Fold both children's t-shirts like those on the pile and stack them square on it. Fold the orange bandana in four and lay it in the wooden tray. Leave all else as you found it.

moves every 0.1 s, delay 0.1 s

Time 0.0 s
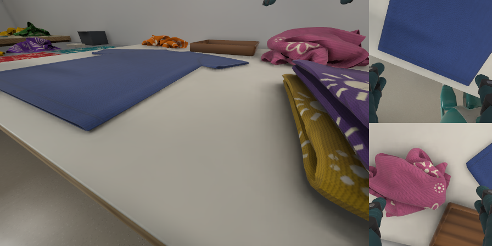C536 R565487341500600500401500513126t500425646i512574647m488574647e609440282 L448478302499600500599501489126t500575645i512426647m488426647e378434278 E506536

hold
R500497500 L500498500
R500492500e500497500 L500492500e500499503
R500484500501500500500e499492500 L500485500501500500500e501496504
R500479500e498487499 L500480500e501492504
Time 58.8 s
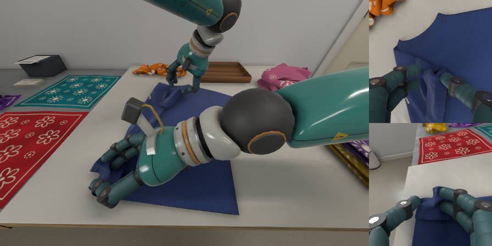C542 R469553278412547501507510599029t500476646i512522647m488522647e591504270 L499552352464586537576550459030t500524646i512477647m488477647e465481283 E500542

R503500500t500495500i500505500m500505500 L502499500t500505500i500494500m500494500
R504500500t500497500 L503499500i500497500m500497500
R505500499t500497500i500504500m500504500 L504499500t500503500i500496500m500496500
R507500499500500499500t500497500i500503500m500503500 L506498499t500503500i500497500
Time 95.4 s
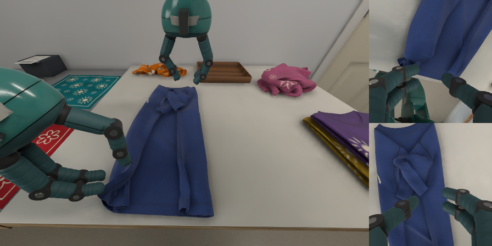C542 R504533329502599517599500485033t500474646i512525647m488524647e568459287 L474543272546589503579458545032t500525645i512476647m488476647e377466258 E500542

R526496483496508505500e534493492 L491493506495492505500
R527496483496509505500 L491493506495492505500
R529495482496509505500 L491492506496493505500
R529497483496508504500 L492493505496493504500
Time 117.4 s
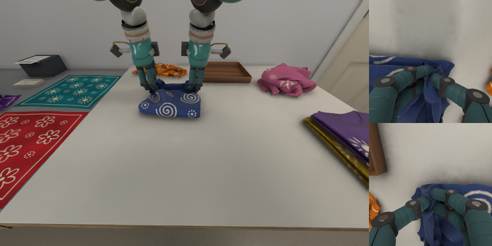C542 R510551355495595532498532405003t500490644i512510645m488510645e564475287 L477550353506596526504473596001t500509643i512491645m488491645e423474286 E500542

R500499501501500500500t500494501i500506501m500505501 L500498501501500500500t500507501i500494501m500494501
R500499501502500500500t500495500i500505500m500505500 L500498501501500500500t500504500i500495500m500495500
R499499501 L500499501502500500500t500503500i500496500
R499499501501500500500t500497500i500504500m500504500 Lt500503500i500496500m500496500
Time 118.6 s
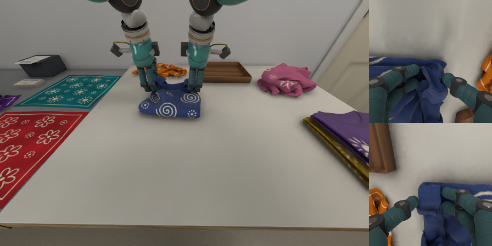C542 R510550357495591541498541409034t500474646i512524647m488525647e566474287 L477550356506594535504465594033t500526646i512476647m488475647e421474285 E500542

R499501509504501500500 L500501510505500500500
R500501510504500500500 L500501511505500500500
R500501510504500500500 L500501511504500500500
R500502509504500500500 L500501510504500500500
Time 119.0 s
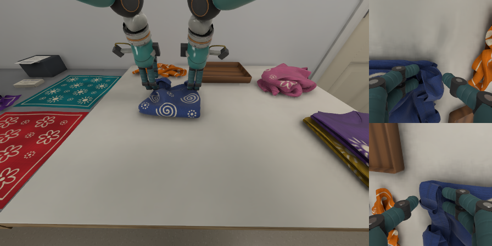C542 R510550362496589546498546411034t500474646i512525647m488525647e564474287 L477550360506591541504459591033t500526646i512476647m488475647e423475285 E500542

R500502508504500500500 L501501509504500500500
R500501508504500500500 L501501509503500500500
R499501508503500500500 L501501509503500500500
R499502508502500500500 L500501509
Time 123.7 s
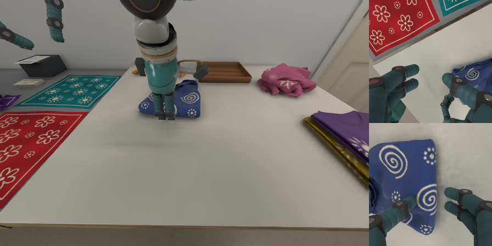C542 R491550322501593537493537407040t500471646i512528647m488528647e560470287 L438510318506600500551497586034t500526646i512476647m488475647e383450263 E500542

R500502501
R500505502
R501508504
R501508505
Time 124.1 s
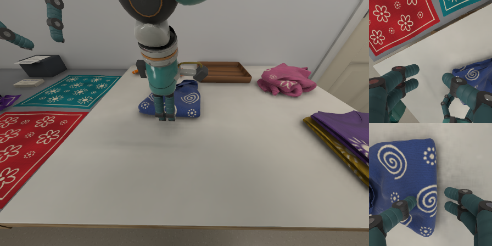C542 R492552323501593537493537407040t500471646i512528647m488528647e559471287 L438510318505600500551497586034t500526646i512476647m488475647e383450263 E500542

R500508505
R500508505
R500507505
R500506504
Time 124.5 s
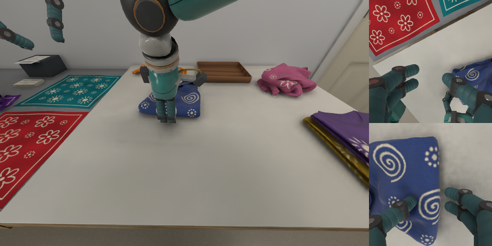C542 R492555326501593537493537407040t500471646i512528647m488528647e559474287 L438510318505600500551497586034t500526646i512476647m488475647e383450263 E500542

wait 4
Rt500501500i500499500m500499500
hold
R500501500t500503499i500498499m500498499
Rt500509497i500493498m500493498
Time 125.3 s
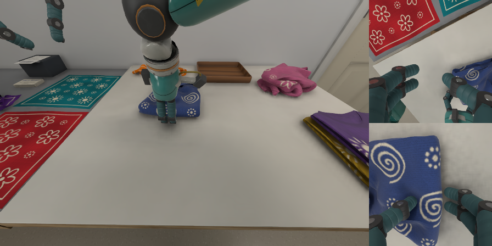C542 R492556326501593537493537407039t500472646i512528647m488528647e558474287 L438510318505600500551497586034t500526646i512476647m488475647e383450263 E500542

Rt500504499i500497499m500497499
Rt500508498i500493499m500493499
Rt500500501i500500501m500500501
Rt500509498i500493499m500493499
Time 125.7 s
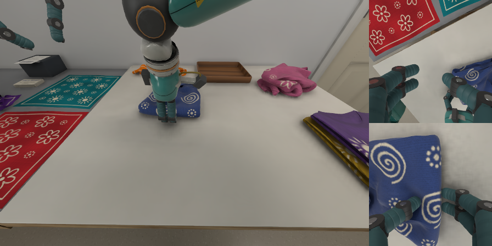C542 R492556326501593537493537407026t500479644i512522645m488522645e558474287 L438510318505600500551497586034t500526646i512476647m488475647e383450263 E500542

Rt500517494i500487496m500486496
Rt500514496i500488497m500488497
R500501500t500508498
Rt500500502i500498501m500499501
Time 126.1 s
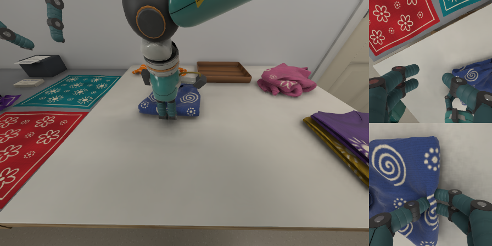C542 R492556326501593537493537407003t500492640i512512643m488512643e558474287 L438510318505600500551497586034t500526646i512476647m488475647e383450263 E500542

Rt500498502i500500501m500500501
Rt500494503i500504502m500503502
R500501499t500491503i500507502m500506502
Rt500490503i500508502m500507502
R500500500
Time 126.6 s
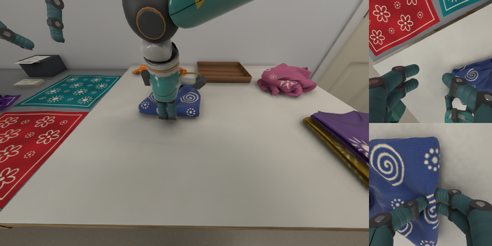C542 R492557326501593537493537407011t500487644i512514645m488514645e558475287 L438510318505600500551497586034t500526646i512476647m488475647e383450263 E500542

Ri500503501
Rt500502500i500499500m500499500
Rt500507498i500495499m500495499
R500501500t500502500i500498500m500498500
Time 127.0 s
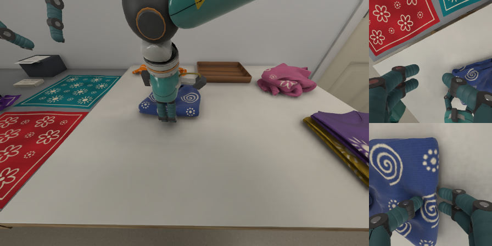C542 R492557326501593537493537407022t500481645i512519646m488519646e558475287 L438510318505600500551497586034t500526646i512476647m488475647e383450263 E500542

Rt500507498i500494499m500494499
Rt500500501i500499500m500499500
Rt500507497i500494498m500494498
Rt500513494i500490496m500489496
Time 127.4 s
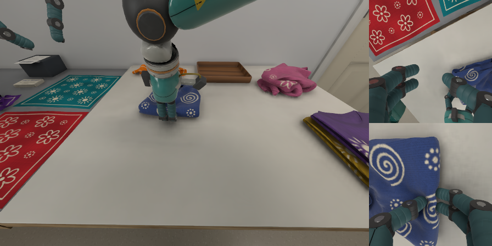C542 R492557326501593537493537407011t500486644i512514646m488514646e558475287 L438510318505600500551497586034t500526646i512476647m488475647e383450263 E500542

Rt500516492i500487495m500487495
R500501500t500518491i500485494m500485494
hold
Rt500517491i500486494m500485493
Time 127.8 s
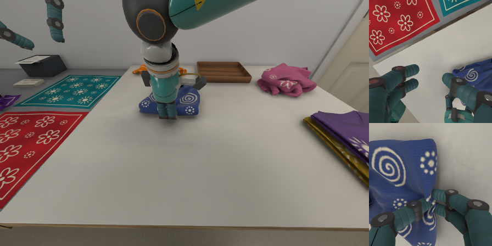C542 R492557326501593537493537407000t500494641i512508643m488508644e558475287 L438510318505600500551497586034t500526646i512476647m488475647e383450263 E500542

hold
R500501500t500517491i500485494m500484493
Rt500517490i500485493
hold
Rt500518490i500484493m500483492
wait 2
Rt500519489i500484492
R500496501
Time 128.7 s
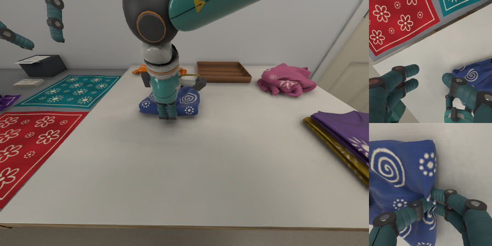C542 R492557326501593537493537407000t500495642i512507645m488508645e558475287 L438510318505600500551497586034t500526646i512476647m488475647e383450263 E500542

R500491502499500500500
R500488503498500500500e500489501
R500486504498500500500
R500484506498500500500
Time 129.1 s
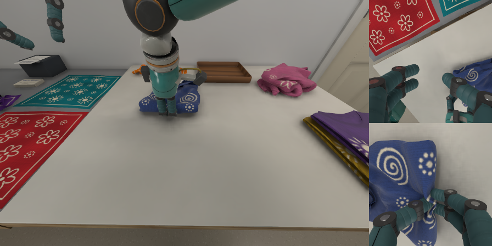C542 R492553327501593536493535407000t500495642i512507645m488508645e558471287 L438510318505600500551497586034t500526646i512476647m488475647e383450263 E500542

R500484507497500500500
R500482509496500500500
R500482509495500500500
R501483510495500500500
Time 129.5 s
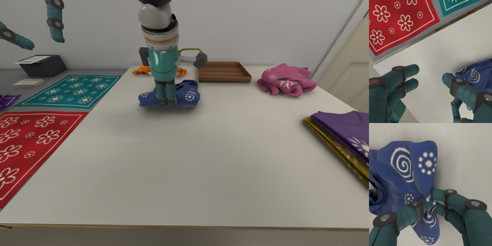C542 R492547329501595532493532405000t500495642i512508645m488508645e558469287 L438510318505600500551497586034t500526646i512476647m488475647e383450263 E500542

R501484510495500500500
R501485510496500500500
R501487509496500500500
R501490508497500500500
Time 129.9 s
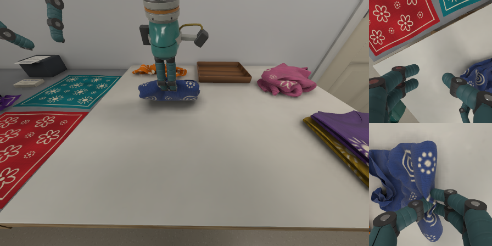C542 R492540334500597525493524403000t500495642i512508645m488508645e557466287 L438510318505600500551497586034t500526646i512476647m488475647e383450263 E500542

R500492507498500500500
R500495504
hold
hold
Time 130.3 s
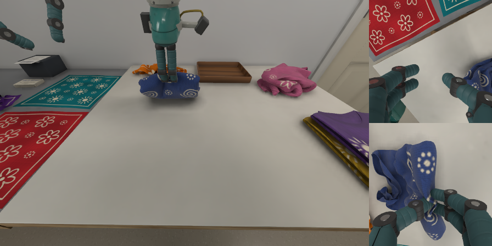C542 R492536336500598521493521402000t500495642i512508645m488508645e556465287 L438510318505600500551497586034t500526646i512476647m488475647e383450263 E500542

hold
hold
R500498501499500500500
R500490508
R500481515498500500500
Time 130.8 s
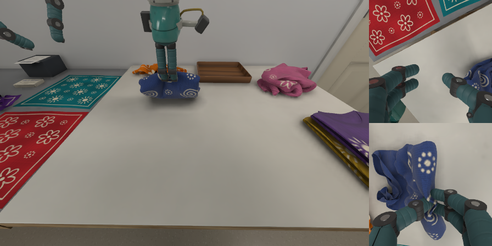C542 R493535337500598520493520402000t500495642i512508645m488508645e555465287 L438510318505600500551497586034t500526646i512476647m488475647e383450263 E500542

R500477517498500500500
R501477517498500500500
R501475514498500500500
R501474511497500500500
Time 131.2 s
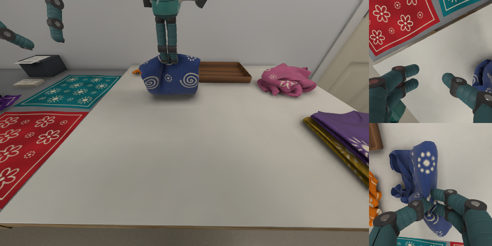C542 R493525344500599517493517402000t500495642i512508645m488508645e551461287 L438510318505600500551497586034t500526646i512476647m488475647e383450263 E500542

R501473508497499499500
R501472504497497499500
R502467502497494499500m500482491
R504464501497491499500
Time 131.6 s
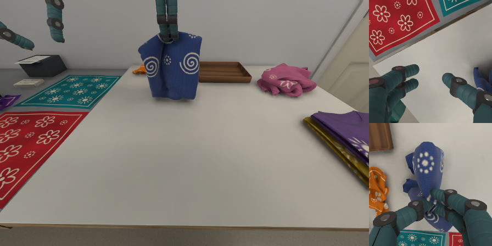C542 R494513347500599512496512401000t500495642i512508645m488508645e546456286 L438510318505600500551497586034t500526646i512476647m488475647e384450263 E500542

R504464501496489499500
R505467501496489499500
R504477500497489499500 L500500500
R504487500498488499500
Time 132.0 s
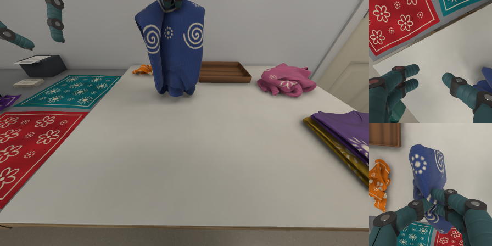C542 R496498347500600507512507401000t500495642i512508645m488508645e541449284 L438510318505600500551497586034t500526646i512476647m488475647e384450263 E500542

R504494500498487499500
R504497500499486499500
R504498499500486500500
R505497499500486500500
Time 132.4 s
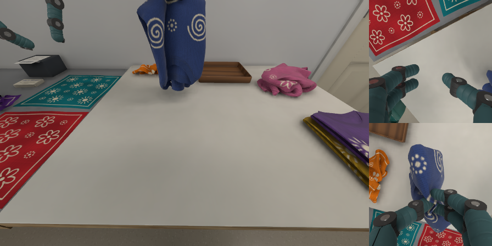C542 R497495347500600505535505406000t500495642i512508645m488508645e541447284 L438510318506600500551497586034t500526646i512476647m488475647e384450263 E500542

R505498499499485500500
R504498498499485499500
R504498498499484499500
R504498498500484500500
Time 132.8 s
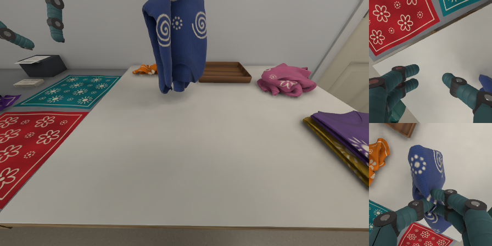C542 R499494346500600504553503415000t500495642i512507645m488508645e542447284 L438510318505600500551497586034t500526646i512476647m488475647e383450263 E500542

R504499497500484500500
R505498497499483500500
R504498497499482500500
R504498497499482499500
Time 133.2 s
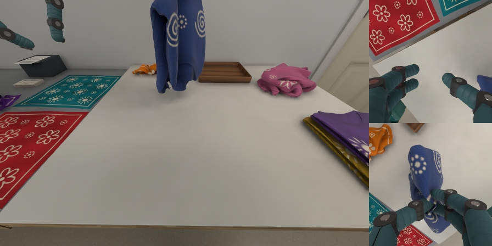C542 R501494345499600503573503432000t500495642i512507645m488508645e546446285 L438510318505600500551497586034t500526646i512476647m488475647e383450263 E500542

R504499496499482499500
R504499496500482500500
R505499496499481500500
R505499496499481499500
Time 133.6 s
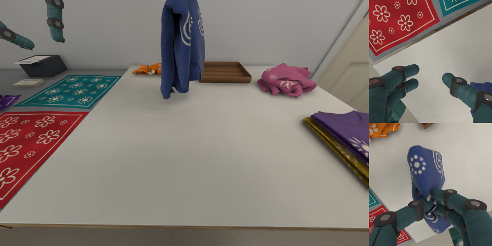C542 R503493343499600502589502455000t500496642i512507645m488508645e550446285 L438510318506600500551497586034t500526646i512476647m488475647e384450263 E500542

R504500496499481499500
R504500496499481500500
R505500497499482500500
R505500497500482500500
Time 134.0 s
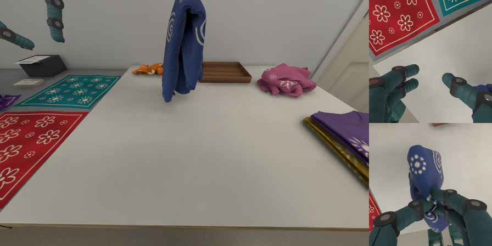C542 R505493341500600500599500483000t500496642i512507645m488508645e553446285 L438510318506600500551497586034t500526646i512476647m488475647e384450263 E500542

R504499497500481500500
R504499497500481500500
R504500497500481500500
R504500497500482500500
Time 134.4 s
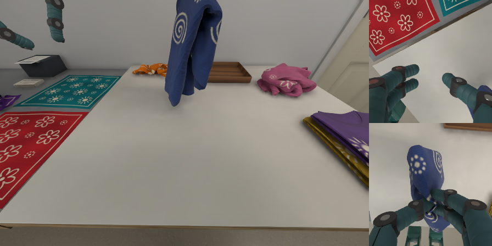C542 R507493340500600500599500512000t500496642i512507645m488508645e556446286 L438510318506600500551497586034t500526646i512476647m488475647e384450263 E500542

R505500498499482500500
R505500498499482500500
R504500497500482500500
R504500497500483500500
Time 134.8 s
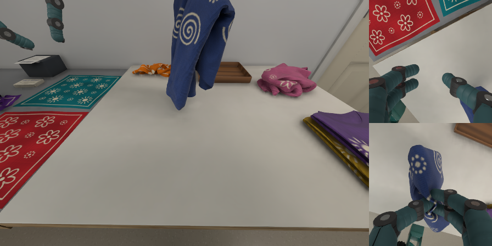C542 R509493339500600500592500539000t500496642i512507645m488508645e559446286 L438510318506600500551497586034t500526646i512476647m488475647e383450263 E500542

R504500498500484500500
R503500498500484500500
R503499498500484500500
R504499498500484500500
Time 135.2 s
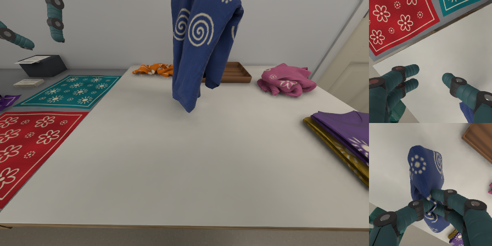C542 R510493338500600500577500563000t500496642i512507645m488508645e562447286 L438510318505600500551497586034t500526646i512476647m488475647e383450263 E500542

R504500498500485500500
R503500498500485500500
R503500498500486500500
R503500498500487500500
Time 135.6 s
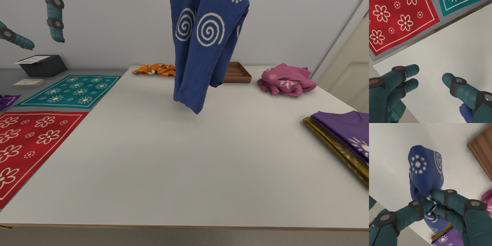C542 R512493337500600500563500578000t500496642i512507645m488508645e564447286 L438510318505600500551497586034t500526646i512476647m488475647e383450263 E500542

R503500498500487500500
R503500498500487500500
R503500498499488500500
R502500498499488500500
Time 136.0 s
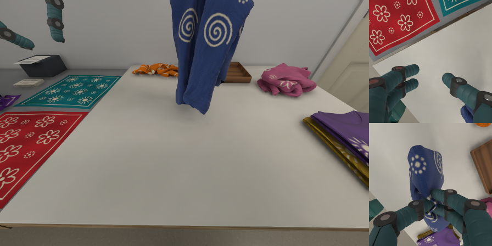C542 R513493336500600500544500590000t500496642i512507645m488508645e566447286 L438510318505600500551497586034t500526646i512476647m488475647e383450263 E500542

R502500498500488500500
R502500499500489500500
R502499499500490500500
R502499498500490500500
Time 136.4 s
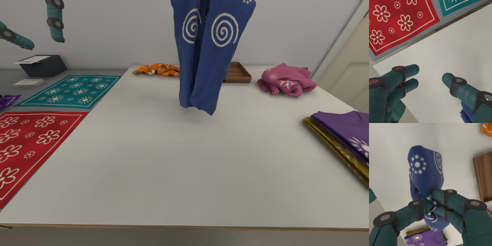C542 R514493336500600500530500595000t500496642i512507645m488508645e567447286 L438510318505600500551497586034t500526646i512476647m488475647e383450263 E500542

R502500498500490500500
R502500499500490500500
R502499499500490500500
R502499499500490500500
